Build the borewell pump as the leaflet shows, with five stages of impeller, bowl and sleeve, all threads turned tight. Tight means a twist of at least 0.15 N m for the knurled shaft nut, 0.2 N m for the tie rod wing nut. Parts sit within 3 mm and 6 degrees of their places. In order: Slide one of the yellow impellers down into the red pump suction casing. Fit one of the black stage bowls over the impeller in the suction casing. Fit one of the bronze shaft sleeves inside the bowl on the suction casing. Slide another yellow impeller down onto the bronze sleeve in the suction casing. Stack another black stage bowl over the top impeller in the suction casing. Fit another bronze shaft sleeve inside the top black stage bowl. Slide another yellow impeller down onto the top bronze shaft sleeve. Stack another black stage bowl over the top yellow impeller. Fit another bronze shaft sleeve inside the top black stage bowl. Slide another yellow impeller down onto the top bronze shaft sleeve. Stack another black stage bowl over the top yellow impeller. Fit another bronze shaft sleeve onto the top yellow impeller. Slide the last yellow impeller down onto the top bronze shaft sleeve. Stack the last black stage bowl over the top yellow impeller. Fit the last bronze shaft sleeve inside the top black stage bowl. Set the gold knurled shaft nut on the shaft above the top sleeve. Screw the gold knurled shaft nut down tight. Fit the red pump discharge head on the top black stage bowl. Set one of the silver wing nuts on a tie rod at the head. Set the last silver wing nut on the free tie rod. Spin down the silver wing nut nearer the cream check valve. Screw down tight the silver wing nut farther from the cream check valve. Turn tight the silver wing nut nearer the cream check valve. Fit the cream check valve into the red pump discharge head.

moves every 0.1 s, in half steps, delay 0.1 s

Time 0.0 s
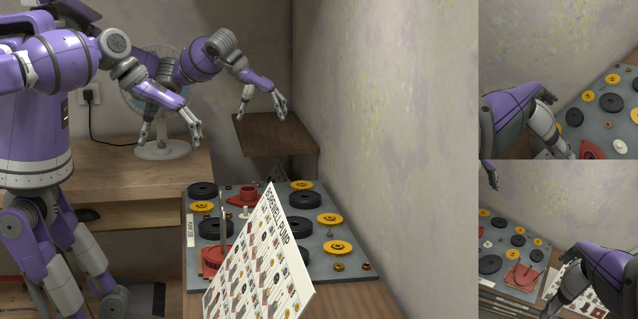C519 R462596549500600500600500495096t515488623i521606624m504606625r487607622e379553503 L513610645500600500400500505096t515512623i521394624m504394625r487393622e446592700

hold
B500499500
B500496501
B501492502
B501488503
B502484504
B502481505
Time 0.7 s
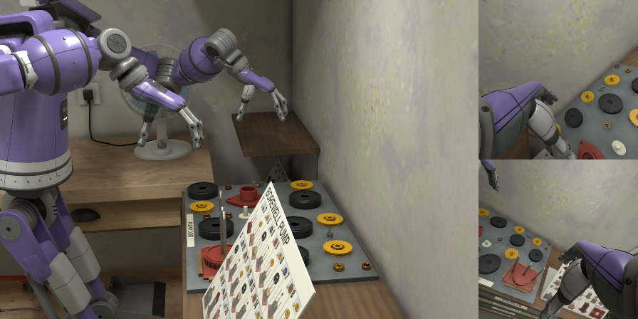C519 R463596547500600500600500495096t515488623i521606624m504606625r487607622e380553500 L513610642500600500400500505096t515512623i521394624m504394625r487393622e445592698

B502478506
B503475507
B503472508
B503469508
B503467509
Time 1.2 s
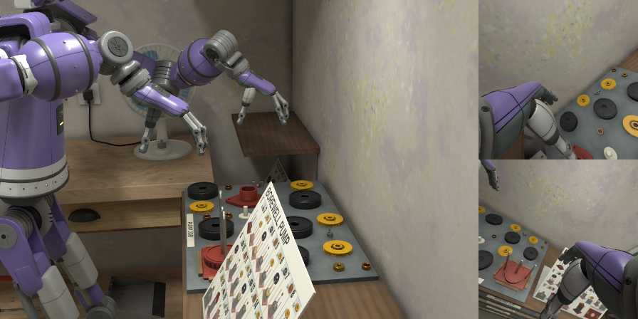C519 R466596536500600500600500498096t515488623i521606624m504606625r487607622e384553487 L514610633500600500400500502096t515512623i521394624m504394625r487393622e445592687

B504465509
B504464510
B504463510
B504462510
B504461510
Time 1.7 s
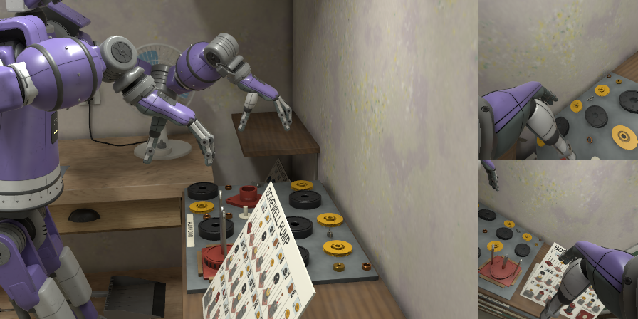C519 R470596520500600500600500501096t515488623i521606624m504606625r487607622e390553468 L515610619500600500400500499096t515512623i521394624m504394625r487393622e444592670

B504462510
B505462511
B504463510
B504464510
B504466509
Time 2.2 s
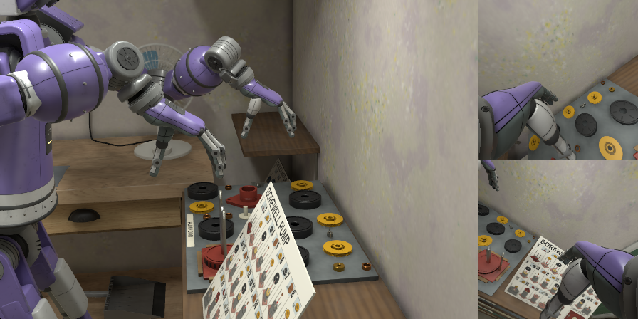C519 R476596503500600500600500505096t515488623i521606624m504606625r487607622e398553448 L517610603500600500400500495096t515512623i521394624m504394625r487393622e444592652

B503469508
B503471508
B503473508
B503475507
B502479505
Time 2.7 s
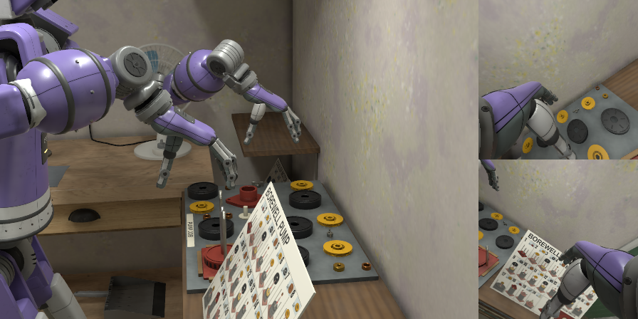C519 R481596490500600500600500509096t515488623i521606624m504606625r487607622e405553432 L518610591500600500400500491096t515512623i521394624m504394625r487393622e444592637

B502482504
B501486504
B501490503
B501494502
hold
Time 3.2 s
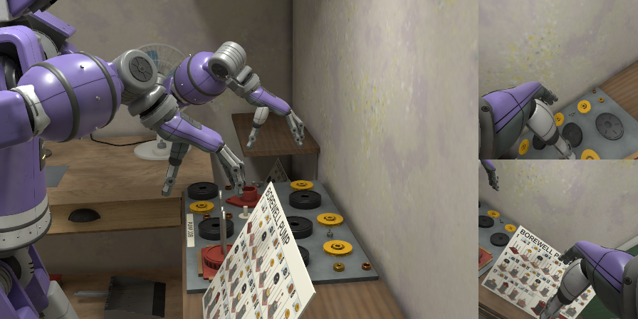C519 R484596482500600500599500510096t515488623i521606624m504606625r487607622e409553424 L520610584500600500401500490096t515512623i521394624m504394625r487393622e444592629

hold
hold
hold
hold
hold
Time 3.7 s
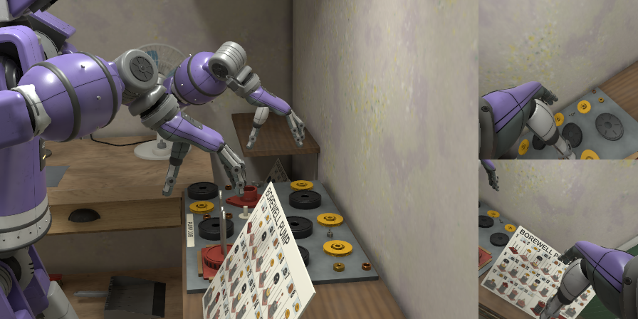C519 R484596482500600500599500510096t515488623i521606624m504606625r487607622e409553423 L520610584500600500401500490096t515512623i521394624m504394625r487393622e444592629

hold
hold
R500498500e502520500 L500498500
R500498500e506540500
Re508544502 L500498500
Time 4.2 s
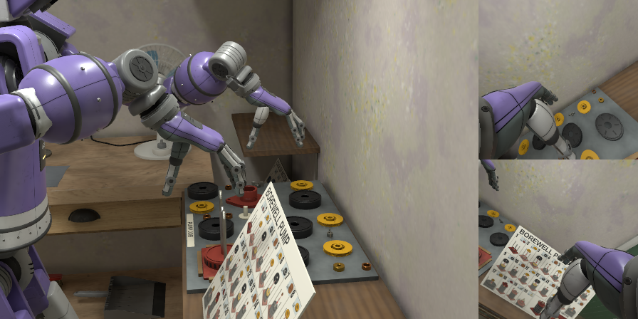C519 R484596482500600500599500510096t515488623i521606624m504606625r487607622e409555423 L520609584500600500401500490096t515512623i521394624m504394625r487393622e444592629

Re508542502 L500496500e510510502
R500496500e510540502 Le514512503
Re512540503 Le516518503
Re514536503 Le520520503
Re514534503 Le522522503
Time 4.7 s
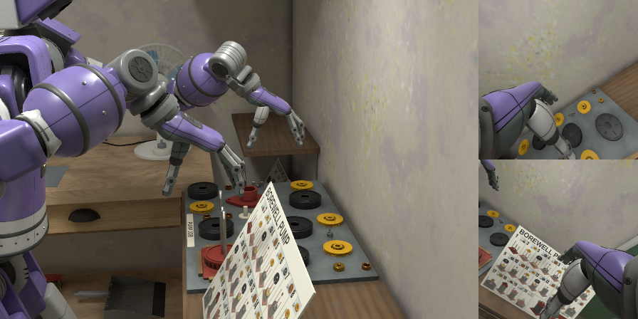C519 R484595482500600500599500510096t515488623i521606624m504606625r487607622e412567424 L520609584500600500401500490096t515512623i521394624m504394625r487393622e447595629

Re516532501 Le524524501
Re516528501 Le526524499
Re516524501 Le528526499
Re516522499 Le530528497
Re516518499 Le530526495
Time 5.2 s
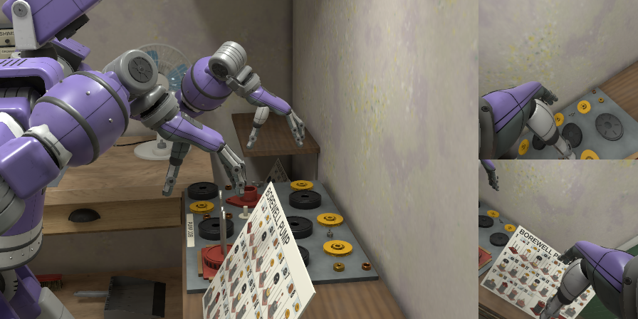C519 R484596482500600500599500510096t515488623i521606624m504606625r487607622e416575424 L520610584500600500401500490096t515512623i521394624m504394625r487393622e453602630

Re514516501 Le528526495
Re512512501 Le528524495
Re510512500 Le528524493
Re508510500 Le526522493
Re506508502 Le522510501
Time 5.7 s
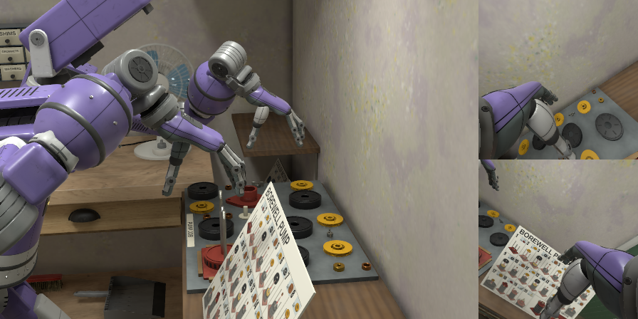C519 R484595482500600500599500510096t515488623i521606624m504606625r487607622e420580424 L520609584500600500401500490096t515512623i521394624m504394625r487393622e461609628

Re504508502 Le517498515
Re504510502 Le515492521
Re504510504 Le513492519
R500502500e502508504 L500500500e511494515
Re500508504 Le509496512
